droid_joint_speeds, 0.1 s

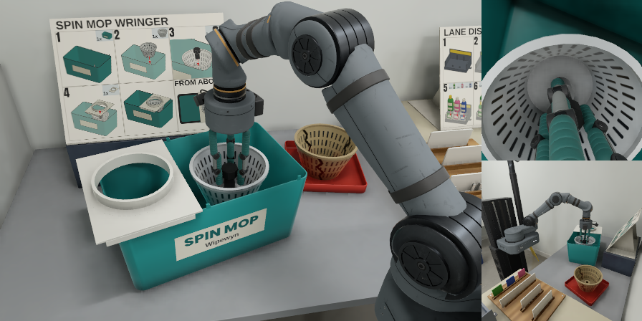R joints -80 51 45 69 -22 78 107, 487 368 146, 0 -1 -100, -98 18 0, 40. Torso joints 671. Camera -190 466 691, 79 -14 -59, -16 -99 2

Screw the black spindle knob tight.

[-0.18, 0.22, 0.08, -0.16, -0.01, 0.05, 1.96, 0.76, 0.000]
